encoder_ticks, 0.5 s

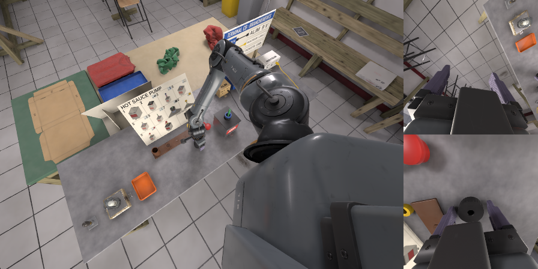R joints 58 65 -120 104 -32 -24 -107, 256 -380 838, 0 0 -100, -71 70 0, 74. L joints -28 130 30 117 -69 28 142, 424 358 1284, 0 0 -100, 0 -100 0, 94. Torso joints 767. Base. Head -79 66. Camera 171 -59 1717, 8 -40 -91, -98 -19 0
2709,2791,677,3227,1679,1770,833,74,1724,3524,2389,3376,1266,2365,3664,94,767,0,0,2048,1148,2796

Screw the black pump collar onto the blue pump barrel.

2707,2788,677,3223,1683,1770,832,34,1724,3524,2388,3376,1266,2365,3664,94,767,0,0,2048,1148,2796
